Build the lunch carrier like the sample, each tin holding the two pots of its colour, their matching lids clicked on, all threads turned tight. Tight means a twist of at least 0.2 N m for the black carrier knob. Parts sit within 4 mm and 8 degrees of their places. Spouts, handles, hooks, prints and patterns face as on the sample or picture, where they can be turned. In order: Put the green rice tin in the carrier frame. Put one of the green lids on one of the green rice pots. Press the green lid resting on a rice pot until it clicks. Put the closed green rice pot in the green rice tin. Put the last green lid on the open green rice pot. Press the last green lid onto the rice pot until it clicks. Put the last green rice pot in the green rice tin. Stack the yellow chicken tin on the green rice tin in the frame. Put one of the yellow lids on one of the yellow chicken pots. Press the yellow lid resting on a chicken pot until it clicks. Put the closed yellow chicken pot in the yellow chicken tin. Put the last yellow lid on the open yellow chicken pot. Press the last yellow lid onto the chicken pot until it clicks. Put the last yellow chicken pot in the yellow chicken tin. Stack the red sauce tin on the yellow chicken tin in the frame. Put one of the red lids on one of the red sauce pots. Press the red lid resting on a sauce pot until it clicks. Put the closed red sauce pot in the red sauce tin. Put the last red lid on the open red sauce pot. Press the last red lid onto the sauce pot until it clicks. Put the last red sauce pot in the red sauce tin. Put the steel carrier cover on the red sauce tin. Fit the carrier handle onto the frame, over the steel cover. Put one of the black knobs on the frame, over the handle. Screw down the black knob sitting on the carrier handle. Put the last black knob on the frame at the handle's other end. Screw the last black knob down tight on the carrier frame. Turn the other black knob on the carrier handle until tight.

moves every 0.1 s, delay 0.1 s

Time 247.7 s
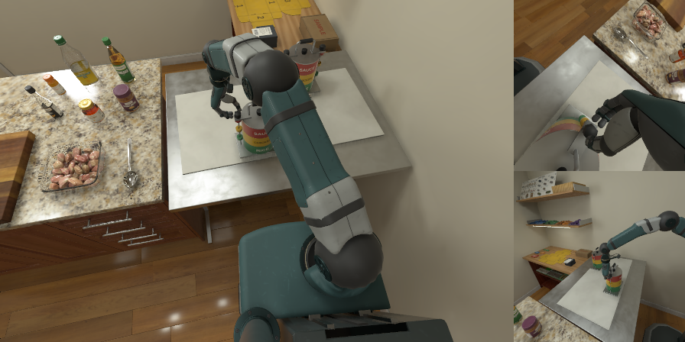C563 R476673399559580512422560484025t515527624i524567625m506567625e503574330 E496562

R507500492500444500500
R508500494499445499500
R509499495499446499500
R509500497500446500500
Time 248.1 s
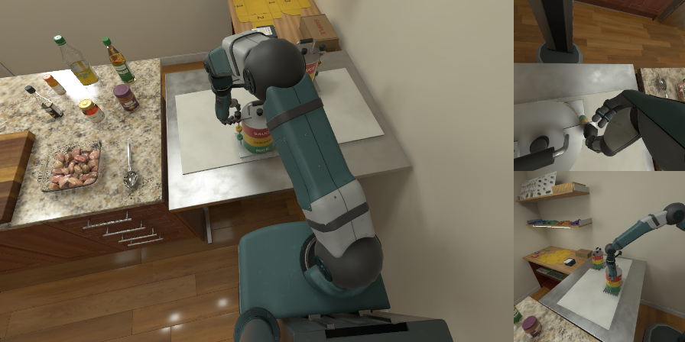C563 R478673397533580551457560433025t515527624i524567625m506567625e504566325 E496562

R509500499500447500500
R509500501500451500500t500505500i500496500m500495500
R505502503500469500500
R501503504500491500500i500496500m500495500
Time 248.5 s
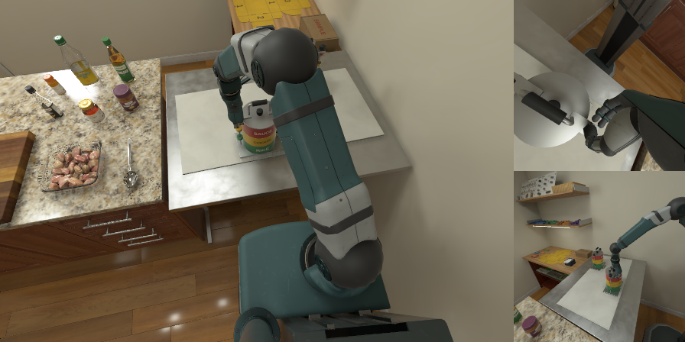C563 R480673397490580560513560421024t515528624i524567625m506566625e508561323 E496562

R496503502500519500500t500504500i500496500
R493501502500540500500i500496500m500499500
R491501503500551500500t500501500i500498500
R491501505500554500500t501504498i499499499m500496498
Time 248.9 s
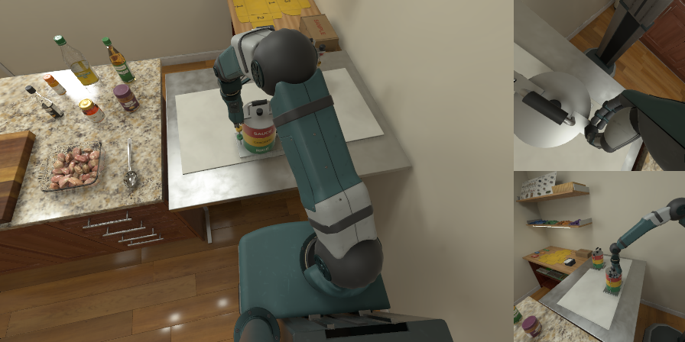C563 R479673398500580560500560420014t515533624i524561625m506564625e507563325 E496562

R493501506500555500500m500496499
R494501507501556500500
R495501509501557500500t500501500
R497501510501558500500
